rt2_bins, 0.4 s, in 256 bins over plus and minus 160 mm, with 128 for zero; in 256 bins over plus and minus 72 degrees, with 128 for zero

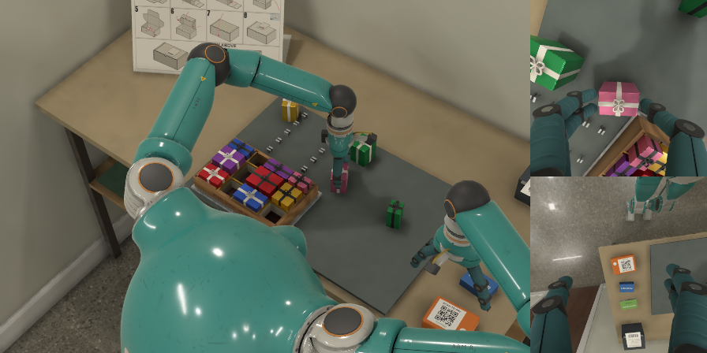R 301 -251 279, 0 0 -100, 0 100 0, 126, tips 0 -75 146, 12 74 147, -12 74 147. L 501 192 65, 0 0 -100, -82 -57 0, 60, tips 0 39 146, 12 -38 146, -12 -38 147. Base. Camera -485 -653 1620, 42 48 -77, 70 -72 -6

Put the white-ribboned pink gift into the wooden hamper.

0 128 128 128 128 128 128 0 128 128 128 128 128 128 128 128 128 128 128 128 128 128 128 181 128 121 127 128 133 127 128 133 127 128 128 128
